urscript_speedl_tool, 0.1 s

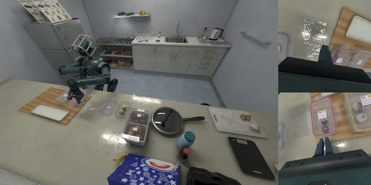R -648 684 806, -7 81 -58, -97 9 24, 6. L -573 644 567, -20 98 -5, -96 -18 23, 0. Base. Camera 1640, -3 69 72, 100 4 0

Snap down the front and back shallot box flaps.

speedl(in_tool([0.001, 0.003, 0.008, 0.22, -0.59, 0.04]), a=5) # right
rq_move(254) # right
speedl(in_tool([0.001, 0.181, 0.097, -0.35, -0.37, 0.02]), a=5) # left
rq_move(253) # left
set_base([0.000, 0.000, 0.00])
